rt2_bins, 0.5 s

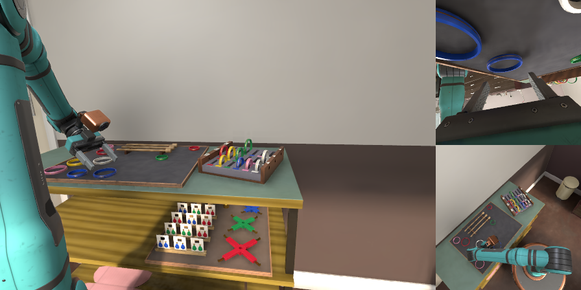R 477 -6 54, -46 -64 -62, 81 -58 0, 83. Camera -341 -292 314, 95 -13 -27, -14 -99 -3

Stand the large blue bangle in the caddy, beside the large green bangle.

0 129 128 106 128 128 128 63
